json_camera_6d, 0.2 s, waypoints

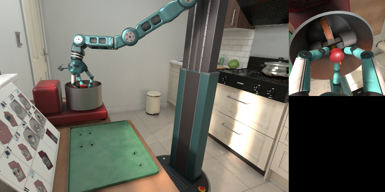R -350 -59 971, 8 84 54, 41 -52 75, 47, tips 0 -32 152, 27 16 152, -28 16 152. Base. Camera 445, 4 -95 -31
{"arm": {"position": [-0.350, -0.059, 0.971], "rotation": [-0.908, -0.166, 0.385, 0.412, -0.522, 0.747], "gripper": 0.047, "thumb": [0.000, -0.032, 0.152], "index": [0.027, 0.016, 0.152], "middle": [-0.028, 0.016, 0.152]}, "base": [0.000, 0.000, 0.000]}

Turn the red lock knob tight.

{"arm": {"position": [-0.350, -0.059, 0.971], "rotation": [-0.929, -0.152, 0.339, 0.366, -0.530, 0.765], "gripper": 0.049, "thumb": [0.000, -0.033, 0.152], "index": [0.029, 0.016, 0.152], "middle": [-0.028, 0.017, 0.152]}, "base": [0.000, 0.000, 0.000]}
